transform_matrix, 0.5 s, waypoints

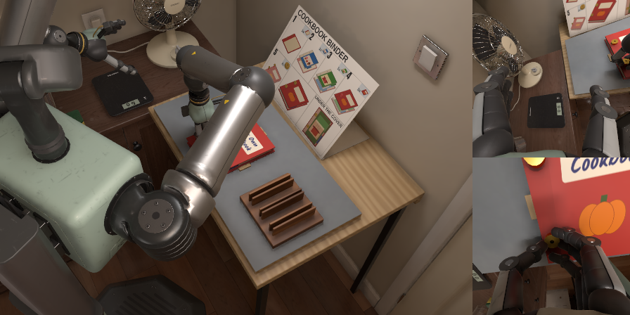R 531 34 65, 0 0 -100, -54 -84 0, 14, tips 0 -15 144, 23 9 145, 0 17 147, -23 1 141. L 518 293 286, 79 -19 -58, -50 -75 -43, 126, tips 0 76 145, 23 -74 147, 0 -74 147, -23 -74 147. Base. Camera -189 -572 1195, 49 33 -81, 55 -83 0
right matrix: 0.843 -0.537 0.003 0.531 -0.537 -0.843 -0.002 0.034 0.004 0.000 -1.000 0.065; gripper: 0.014; thumb: 0.000 -0.015 0.144; index: 0.023 0.009 0.145; middle: 0.000 0.017 0.147; ring: -0.023 0.001 0.141
left matrix: 0.360 -0.499 0.788 0.518 -0.627 -0.755 -0.192 0.293 0.691 -0.425 -0.585 0.286; gripper: 0.126; thumb: 0.000 0.076 0.145; index: 0.023 -0.074 0.147; middle: 0.000 -0.074 0.147; ring: -0.023 -0.074 0.147
base: 0.000 0.000 0.000

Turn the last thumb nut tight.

right matrix: -0.070 -0.998 -0.001 0.537 -0.998 0.070 0.000 0.034 0.000 0.001 -1.000 0.065; gripper: 0.000; thumb: 0.000 0.006 0.134; index: 0.023 0.002 0.142; middle: 0.000 -0.003 0.139; ring: -0.023 0.002 0.142
left matrix: 0.360 -0.499 0.788 0.518 -0.628 -0.754 -0.191 0.293 0.690 -0.427 -0.585 0.286
